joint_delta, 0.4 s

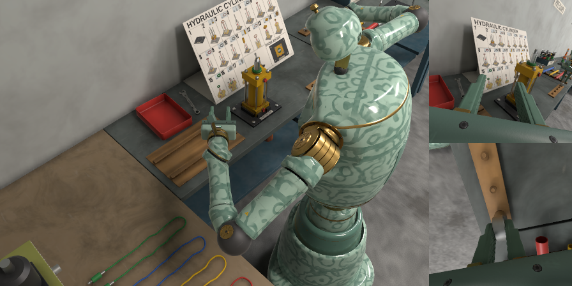R joints 93 127 -107 103 -115 82 66, 143 -644 64, 0 1 -100, 92 -40 0, 16. L joints 48 57 -60 128 -74 11 -49, 434 52 235, 35 -94 -3, -94 -35 0, 44. Torso joints 310. Base. Camera -29 1064 1271, 30 -61 -73, -92 -40 -4

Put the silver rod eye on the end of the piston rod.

R457504615602479590495484 L501500500500500500501500 B500500500
